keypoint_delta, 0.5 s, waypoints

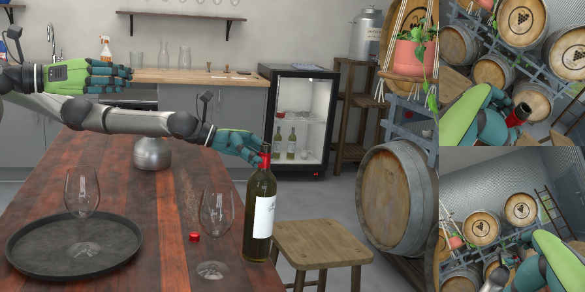R -240 157 981, 58 32 75, 80 -38 -46, 96, tips 15 -12 123, 21 106 124, 4 106 125, -13 107 122, -28 104 102. L 129 339 1040, 68 36 -64, -68 -1 -73, 23, tips 15 -27 124, 21 -64 125, 4 -66 125, -13 -64 122, -27 -61 109. Camera 1425, 2 29 96, 100 -6 0

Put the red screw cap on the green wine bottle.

R499500500 L488487511508500510488500488t506472490i500515494m501510496r500503499
